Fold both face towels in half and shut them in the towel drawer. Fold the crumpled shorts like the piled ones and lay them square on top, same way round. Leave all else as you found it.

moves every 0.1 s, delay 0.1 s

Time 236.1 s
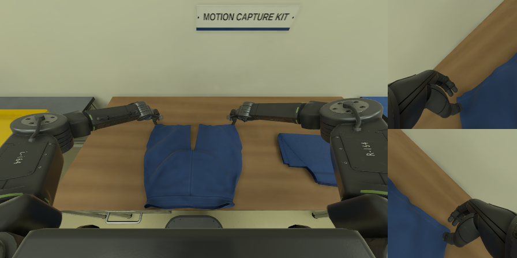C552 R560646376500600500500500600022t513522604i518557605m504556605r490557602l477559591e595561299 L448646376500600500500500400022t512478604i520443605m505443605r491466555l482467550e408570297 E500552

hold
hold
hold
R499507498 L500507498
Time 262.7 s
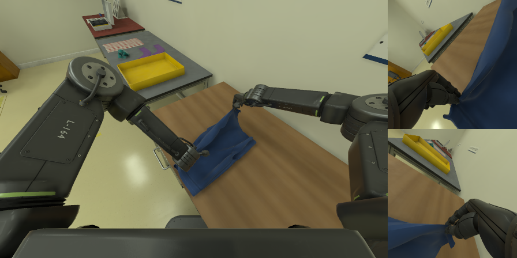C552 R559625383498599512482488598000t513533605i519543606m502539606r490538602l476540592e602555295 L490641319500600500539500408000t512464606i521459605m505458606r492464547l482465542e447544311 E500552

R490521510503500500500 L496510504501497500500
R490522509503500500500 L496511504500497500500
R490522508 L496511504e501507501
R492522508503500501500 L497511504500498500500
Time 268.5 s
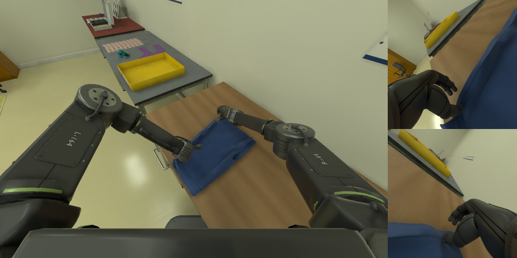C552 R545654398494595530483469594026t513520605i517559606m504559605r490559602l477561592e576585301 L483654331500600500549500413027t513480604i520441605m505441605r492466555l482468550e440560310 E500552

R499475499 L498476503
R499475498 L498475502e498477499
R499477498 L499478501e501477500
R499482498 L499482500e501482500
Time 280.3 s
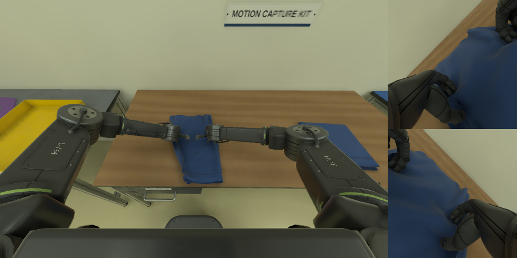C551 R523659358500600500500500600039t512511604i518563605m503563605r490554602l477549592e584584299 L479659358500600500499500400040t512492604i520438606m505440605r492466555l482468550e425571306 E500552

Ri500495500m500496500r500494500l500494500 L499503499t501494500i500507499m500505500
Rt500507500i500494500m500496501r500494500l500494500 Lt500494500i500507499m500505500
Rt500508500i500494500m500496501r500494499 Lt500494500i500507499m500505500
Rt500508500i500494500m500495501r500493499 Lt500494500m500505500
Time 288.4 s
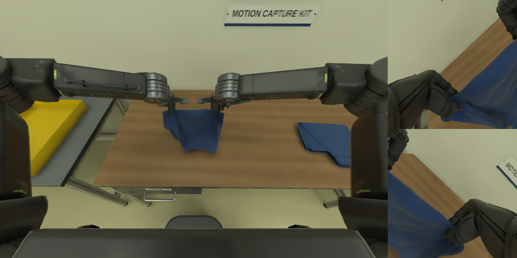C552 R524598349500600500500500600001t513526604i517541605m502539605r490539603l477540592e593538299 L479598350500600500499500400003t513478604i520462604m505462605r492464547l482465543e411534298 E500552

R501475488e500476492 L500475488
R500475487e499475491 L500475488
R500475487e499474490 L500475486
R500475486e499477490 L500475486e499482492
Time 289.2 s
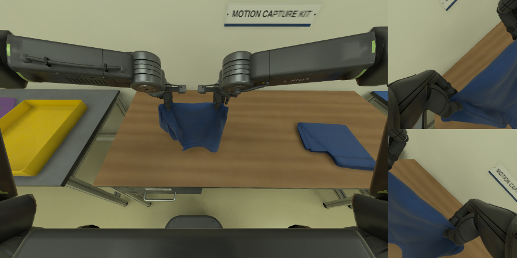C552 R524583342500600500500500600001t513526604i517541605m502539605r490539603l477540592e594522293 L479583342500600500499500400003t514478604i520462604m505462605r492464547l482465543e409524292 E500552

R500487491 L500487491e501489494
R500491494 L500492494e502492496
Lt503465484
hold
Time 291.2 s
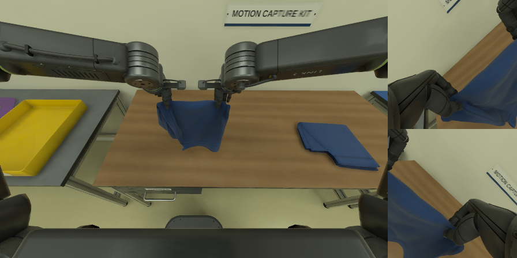C552 R524579339500600500500500600001t513526604i517541605m502539605r490539603l477540592e594517290 L479579339500600500499500400003t514477605i520461604m505462605r492464547l482465543e409519290 E500552

hold
hold
hold
hold
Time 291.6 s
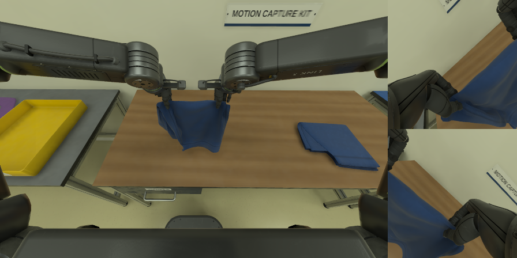C552 R524579339500600500500500600001t513526604i517541605m502539605r490539603l477540592e594517290 L479579339500600500499500400003t514477605i520461604m505462605r492464547l482465543e409519290 E500552

hold
hold
hold
hold
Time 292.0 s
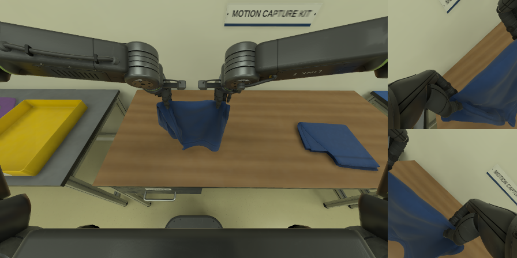C552 R524579339500600500500500600001t513526604i517541605m502539605r490539603l477540592e594517290 L479579339500600500499500400003t514477605i520461604m505462605r492464547l482465543e409519290 E500552

hold
hold
hold
hold
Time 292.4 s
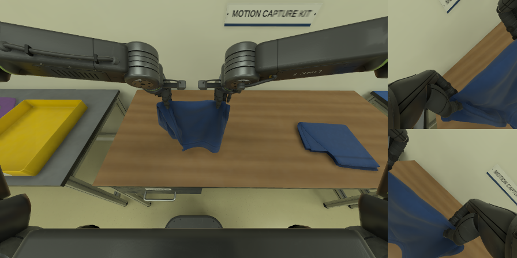C552 R524579339500600500500500600001t513526604i517541605m502539605r490539603l477540592e594517290 L479579339500600500499500400003t514477605i520461604m505462605r492464547l482465543e409519290 E500552

B500496500
B500491499
B500485499
B500479499
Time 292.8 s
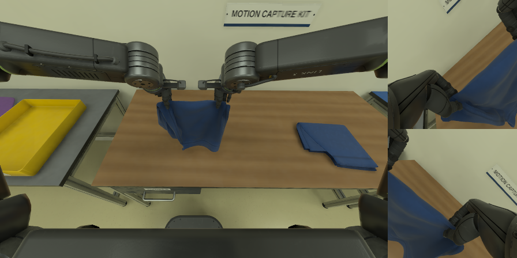C552 R524579339500600500500500600001t513526604i517541605m502539605r490539603l477540592e594517290 L480579339500600500499500400003t514477605i520461604m505462605r492464547l482465543e409519290 E500552

B500473499
B500468498
B501463498
B501458498
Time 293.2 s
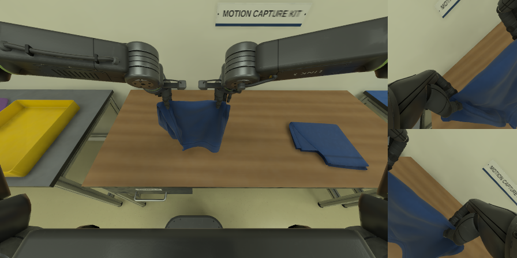C552 R524579339500600500500500600001t513526604i517541605m502539605r490539603l477540592e592517290 L480579339500600500499500400003t514477605i520461604m505462605r492464547l482465543e407519290 E500552

B500453498
B500448497
B500444497
B500441497
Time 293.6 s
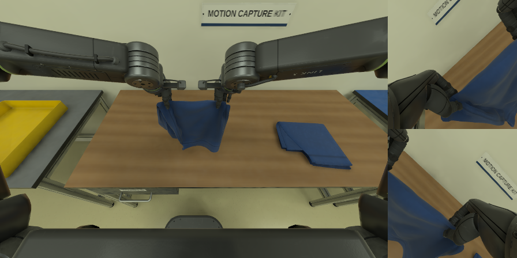C552 R524579339500600500500500600001t513526604i517541605m502539605r490539603l477540592e591517290 L480579339500600500499500400003t514477605i520461604m505462605r492464547l482465543e407519290 E500552

B500437497
L500499499 B501434496
B501432496
B500430496
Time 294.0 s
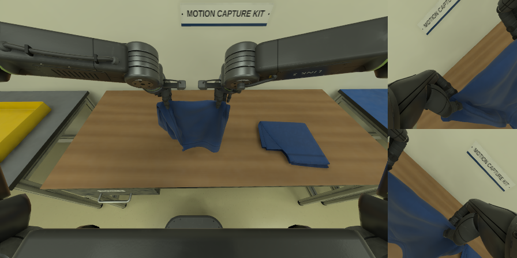C552 R524579339500600500500500600001t513526604i517541605m502539605r490539603l477540592e590517290 L479579339500600500499500400003t514477605i520461604m505462605r492464547l482465543e406519290 E500552

B500429496
B500428496
B501427496
B501426496
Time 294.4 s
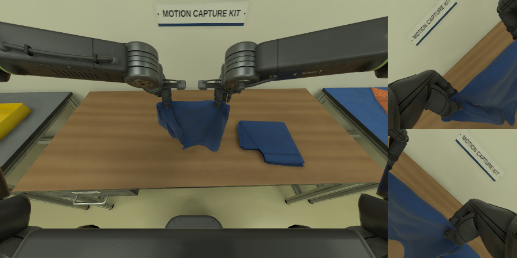C552 R524579339500600500500500600001t513526604i517541605m502539605r490539603l477540592e590517290 L479579339500600500499500400003t514477605i520461604m505462605r492464547l482465543e405519290 E500552

B501427496
B500428496
B500429497
B500431497
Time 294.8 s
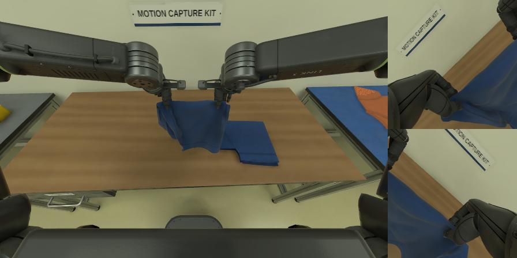C552 R524579339500600500500500600001t513526604i517541605m502539605r490539603l477540592e590517290 L479579339500600500499500400003t514477605i520461604m505462605r492464547l482465543e405519289 E500552

B500434496
B500436496
B501439497
B501443497
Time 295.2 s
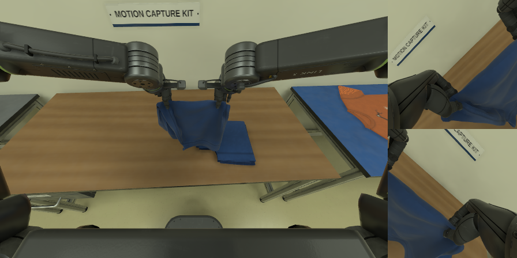C552 R524579339500600500500500600001t513526604i517541605m502539605r490539603l477540592e590517290 L479579339500600500499500400003t514477605i520461604m505462605r492464547l482465543e405519290 E500552

B500447497
B500451498
B500456498
B500461498
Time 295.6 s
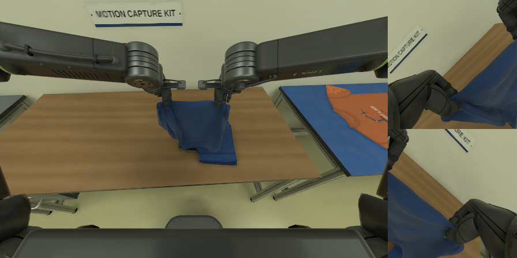C552 R524579339500600500500500600001t513526604i517541605m502539605r490539603l477540592e591517290 L479579339500600500499500400003t514477605i520461604m505462605r492464547l482465543e406519290 E500552

B500466498
B501471498
B501476499
B500482499
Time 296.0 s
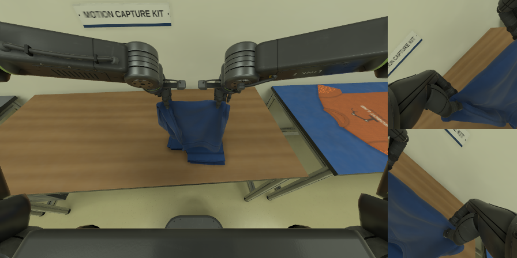C552 R524579339500600500500500600001t513526604i517541605m502539605r490539603l477540592e592517290 L479579339500600500499500400003t514477605i520461604m505462605r492464547l482465543e407519290 E500552

B500489499
B500495500
hold
hold
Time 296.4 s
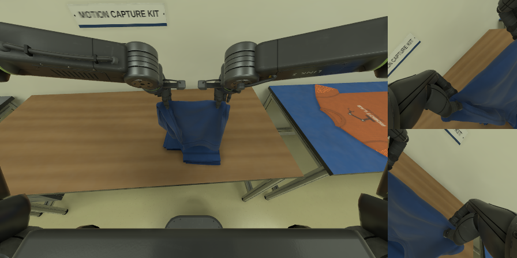C552 R523579339500600500500500600001t513526604i517541605m502539605r490539603l477540592e593517290 L479579339500600500499500400003t514477605i520461604m505462605r492464547l482465543e408519290 E500552

hold
hold
hold
hold
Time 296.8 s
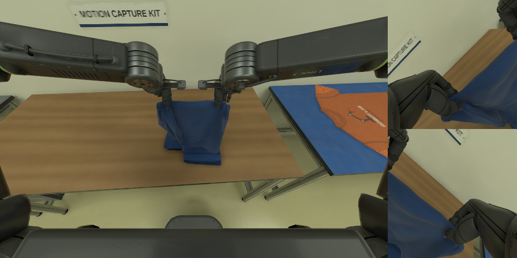C552 R524579339500600500500500600001t513526604i517541605m502539605r490539603l477540592e594517290 L479579339500600500499500400003t514477605i520461604m505462605r492464547l482465543e409519290 E500552

hold
hold
hold
hold
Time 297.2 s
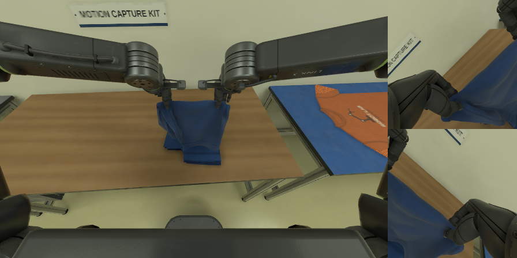C552 R524579339500600500500500600001t513526604i517541605m502539605r490539603l477540592e594517290 L479579339500600500499500400003t514477605i520461604m505462605r492464547l482465543e409519290 E500552

hold
hold
hold
hold
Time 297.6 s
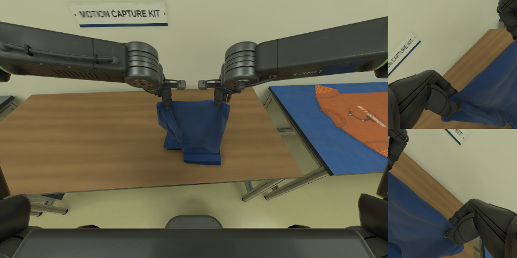C552 R524579339500600500500500600001t513526604i517541605m502539605r490539603l477540592e594517290 L479579339500600500499500400003t514477605i520461604m505462605r492464547l482465543e409519290 E500552

hold
hold
hold
hold
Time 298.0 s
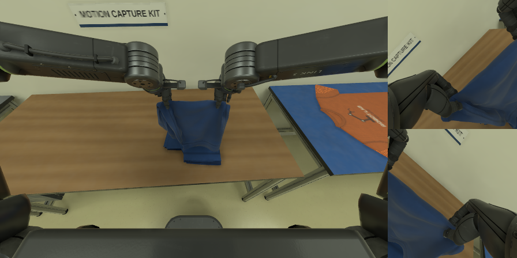C552 R524579339500600500500500600001t513526604i517541605m502539605r490539603l477540592e594517290 L479579339500600500499500400003t514477605i520461604m505462605r492464547l482465543e409519290 E500552

hold
hold
hold
hold
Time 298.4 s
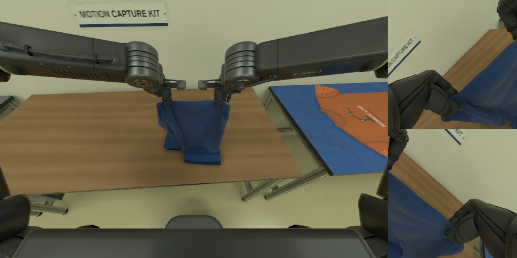C552 R524579339500600500500500600001t513526604i517541605m502539605r490539603l477540592e594517290 L479579339500600500499500400003t514477605i520461604m505462605r492464547l482465543e409519290 E500552

hold
hold
hold
hold
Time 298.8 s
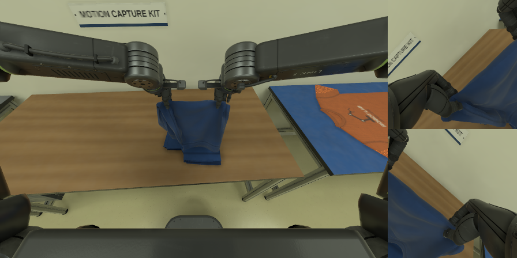C552 R524579339500600500500500600001t513526604i517541605m502539605r490539603l477540592e594517290 L479579339500600500499500400003t514477605i520461604m505462605r492464547l482465543e409519290 E500552

hold
hold
hold
R500499496499500500500 L500499496499500500500
R500500493497500500500 L500500493497500500500
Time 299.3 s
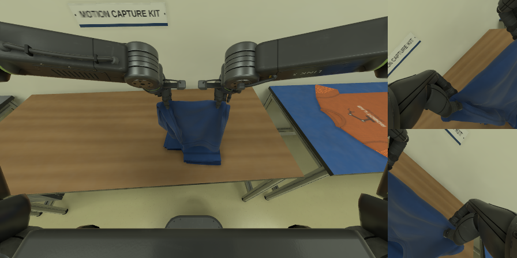C552 R524579339500600500500500600001t513526604i517541605m502539605r490539603l477540592e594517290 L479579339500600500499500400003t514477605i520461604m505462605r492464547l482465543e409519290 E500552

R500500489496500500500 L500500489496500500500
R500501486494500500500 L500501487494500500500
R500502485494500500500 L499502486494500500500e500497498
R499503485493500500500 L499503486493500500500e501494497
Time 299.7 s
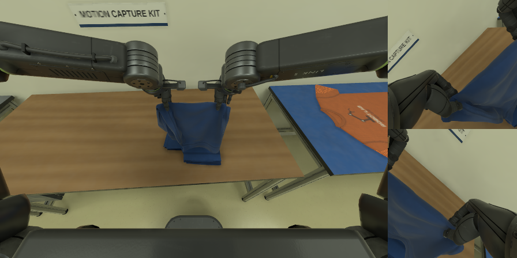C552 R524579336500600496500504600001t513526604i517541605m502539605r490539603l477540592e594517290 L479579337500600496500496400003t514477605i520461604m505462605r492464547l482465543e409519289 E500552

R500504486493501500500e498498500 L499504486493501500500e502493497
R500504487493501500500e497495499 L500504486493501500500e503493498
R500505487493501500500e496494498 L500505487493500500500
R500505488493500500500e497494498 L500505488493500500500
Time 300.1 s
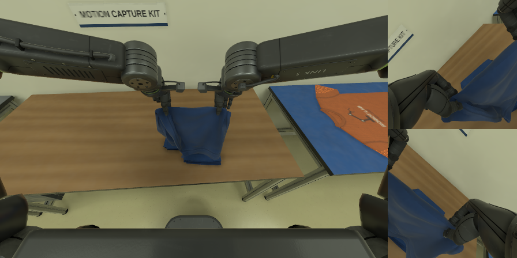C552 R524581332500599488501512599001t513526604i517541605m502539605r490539603l477540592e594517289 L479581332500599488499488401003t514477605i520462604m505462605r492464547l482465543e409517288 E500552

R500507489493500500500e497497500 L500506489493500500500
R500508490493500500500 L500507489493500500500
R500510490493500500500i497480489 L500510490493500500500
R500511490493500500500 L500512490493500500500
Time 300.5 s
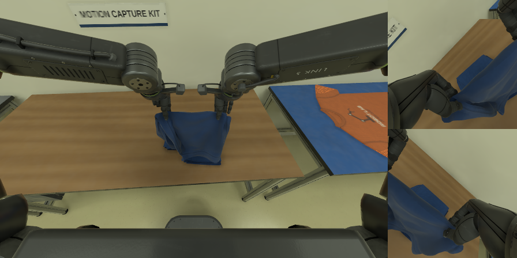C552 R523583328500598481501519598001t514526604i517541605m502539606r490539603l477540592e593515289 L479583329500598481499481402003t514477605i520462604m505462605r492464547l482465543e409517289 E500552

R500513490492500500500t503534484 L500513491493500501500
R500514491493500500500 L500514491493500500500
R500515492493500500500 L500515492493500500500
R500514493494500500500 L500515493494500500500
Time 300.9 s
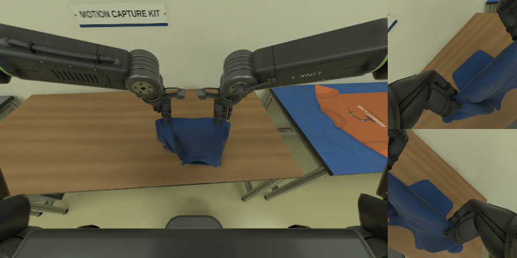C552 R523587325500596473501527596002t514526605i519541605m502539606r490539603l477540592e593517291 L479587326500596473499473404003t514477605i520462604m505463605r492464547l482465543e409519290 E500552

R500512495495500500500 L499512494495500500500
R500509496496500500500 L500509496496500500500
R500505497 L500505497
hold
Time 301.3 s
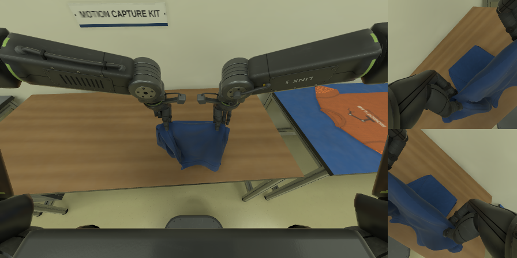C552 R523592323500594467501533594001t514527605i519542605m502540606r490539603l477540592e592520292 L479592324500594467499467406003t514478605i520462604m505463605r492464547l482465543e409521292 E500552

hold
hold
hold
hold
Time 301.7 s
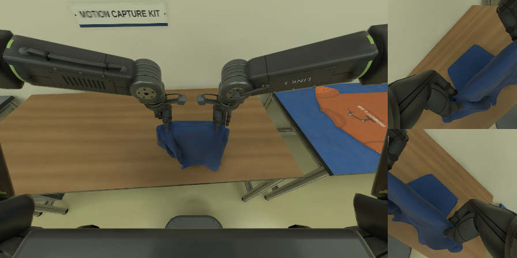C552 R523593323500594466501534594001t514527605i519542605m502540606r490538603l477540592e592520293 L479593323500594466499466406003t514478605i520462604m505463605r492464547l482465543e410522292 E500552

hold
hold
hold
hold
hold
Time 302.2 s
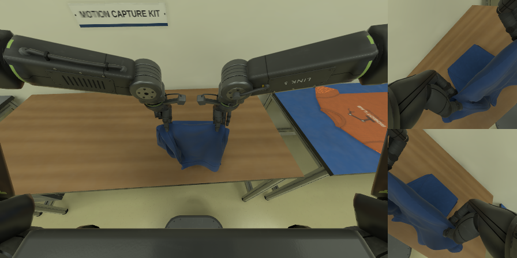C552 R523593323500594466501534594001t514527605i519542605m502540606r490538603l477540592e592520292 L479593323500594466499466406003t514478605i520462604m505463605r492464547l482465543e410522292 E500552

hold
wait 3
R501502499 L500502499
R501506499 L500506499
R501510500 L500510500
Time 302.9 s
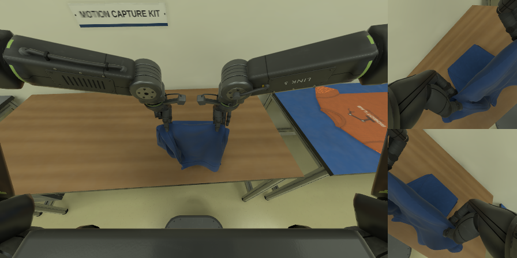C552 R523593323500594466501534594001t514527605i519542605m502540606r490538603l477540592e592520293 L479593324500594466499466406003t514478605i520462604m505463605r492464547l482465543e410522292 E500552

R500513501 L500513501e503504504
R500514502 L499515502
R501515503 L499515503
R501515504 L500515503
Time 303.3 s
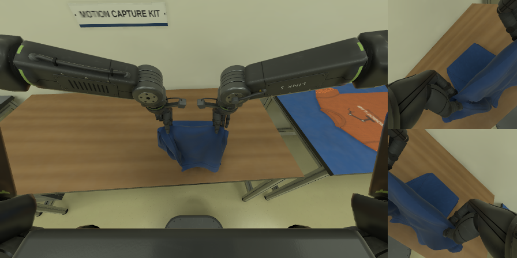C552 R523597324500594466501534594001t514527605i519542605m502540606r490538603l477540592e592522294 L479597324500594466499466406003t514478605i520462604m505463605r492464547l482465543e410523293 E500552

R501515504 L500514504
R500514505e496507506 L500514505
R500514506e495506506 L500514506
R500513507e495506506 L500514507
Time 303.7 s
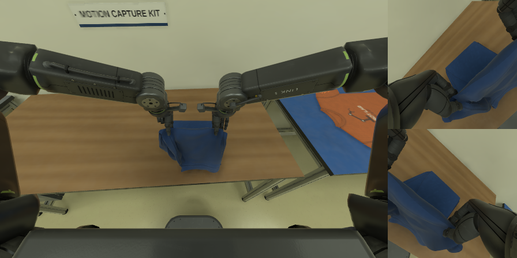C552 R524602325500594466501534594001t514527605i519542605m502540606r490538602l477540592e591525296 L479602326500594466499466406003t514478605i520462604m505463605r492464547l482465543e411526295 E500552

R500513508e496507506 L500514508
R500513508 L500513509
R501513509 L500512509
R501512509 L500512509
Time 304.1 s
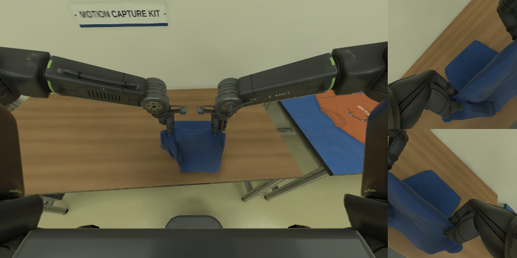C552 R524607328500594465501535594001t514527605i519542605m502540606r490538602l477540592e589527298 L479607329500594466499466406003t514478605i520462604m505463605r492464547l482465543e413528297 E500552

R500512510 L499511509
R500511510 L499511510
R500511511 L500511510
R501510511 L500511511
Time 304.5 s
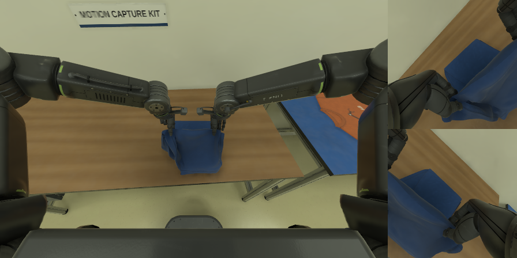C552 R524611332500594465501535594001t514527605i519542605m502540606r490538602l477540592e588530299 L479611332500594466499466406003t514478605i520462604m505463605r492464547l482465543e414531299 E500552

R501510512 L500511511
R500509511 L500509512
R500509512 L500509512
R500508512 L500509512
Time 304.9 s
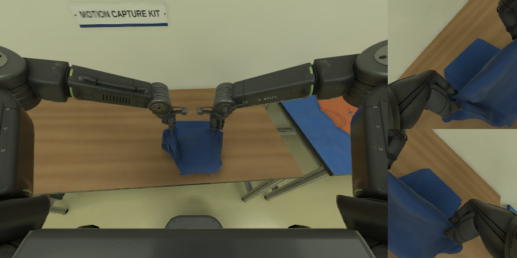C552 R524615336500594465501535594001t514527605i519542605m502540606r490538602l477540592e587533301 L479615336500594466499466406003t514478605i520462604m505463605r492464547l482465543e415534300 E500552

R501509512 L500508512
R501509513 L500508513
R501508513 L500508513e508506505
R500508513 L500508513e508506505
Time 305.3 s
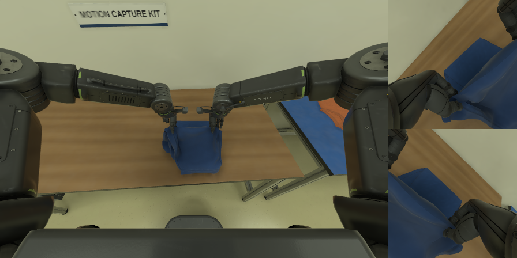C552 R524618340500594465501535594001t514527605i519542605m502540606r490538602l477540592e585535302 L479618341500594466499466406003t514478605i520462604m505463605r492464547l482465543e417537302 E500552

R500508513 L500508513e509505505
R500508513 L500508512e507508505
R500508512 L500508513e507509505
R500508512 L500508513e507510505
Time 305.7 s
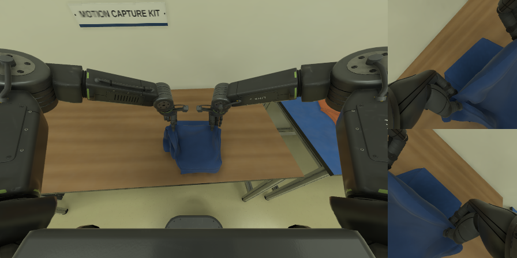C552 R524621345500594465501535594001t514527605i519542605m502540606r490538602l477540592e583538304 L479621345500594466499466406003t514478605i520462604m505463605r492464547l482465543e420538303 E500552

R500508512 L500508513e508509505
R500508512 L500509512
R501509512 L500509512
R501509513 L500509512
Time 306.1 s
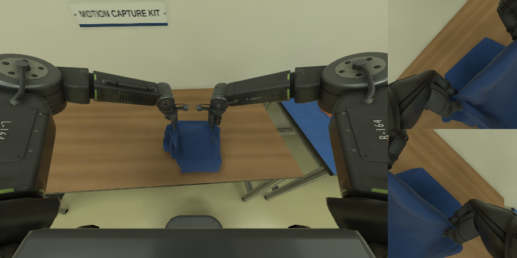C552 R524624349500594465501535594001t514527605i519542605m502540606r490538602l477540592e581540305 L479624350500594466499466406003t514478605i520462604m505463605r492464547l482465543e422541305 E500552

R501509513 L500509512
R500509512 L500509512
R500508512 L500509512
R500508511 L500508511
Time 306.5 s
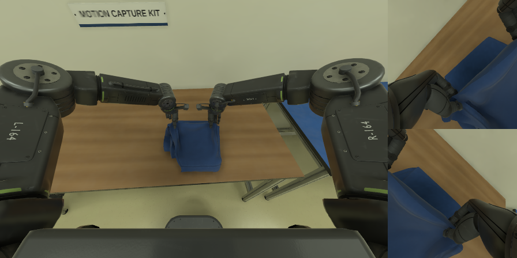C552 R524627354500594465501535594001t514527605i519542605m502540606r490538602l477540592e579544306 L479627354500594466499466406003t514478605i520462604m505463605r492464547l482465543e424544306 E500552

R500507510 L500507510
R500506508 L500506508
R500505506 L500504506
L500502503
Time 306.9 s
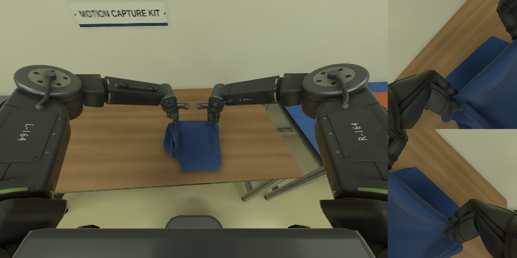C552 R524630358500594465501535594001t514527605i519542605m502540606r490538602l477540592e577546307 L479630358500594466499466406003t514478605i520462604m505463605r492464547l482465543e426547307 E500552

hold
hold
hold
R501500501 L500501501
R501502503 L500502503
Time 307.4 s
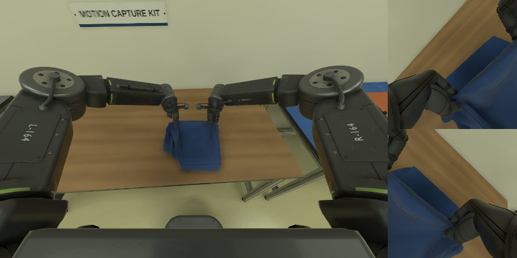C552 R524630359500594466501534594001t514527605i519542605m502540606r490538602l477540592e576547308 L479630359500594466499466406003t514478605i520462604m505463605r492464547l482465543e427548308 E500552

R501505506 L500505506
R500507507 L500506508
R500507509501500501500 L500507509
R500507509 L500507509
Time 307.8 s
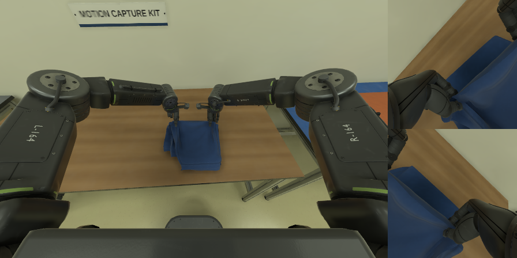C552 R524632361500594465501535594001t514527605i519542605m502540606r490538602l477540592e575549308 L479632362500594466499466406003t514478605i520462604m505463605r492464547l482465543e428549308 E500552

R500507510 L500508509
R501507510 L500507510
R500507510 L500507510
R500507509 L500508510
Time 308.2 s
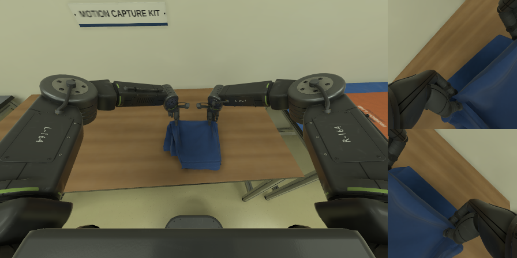C552 R524635365499594466501534594001t514527605i519542605m502540606r490538602l477540592e573552309 L479635365500594466499466406003t514478605i520462604m505463605r492464547l482465543e431552309 E500552

R500508509 L500508509
R501507510 L500508509
R501508510 L500507509
R500507509 L500507510
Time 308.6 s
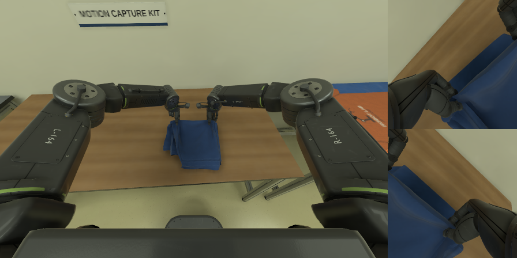C552 R524638369499594466501534594001t514527605i519542605m502540606r490538602l477540592e570555309 L479638369500594466499466406003t514478605i520462604m505463605r492464547l482465543e433556309 E500552

R500507509 L500507509
R500507510 L500507510
R500507510 L500507510
R500507510 L500508510
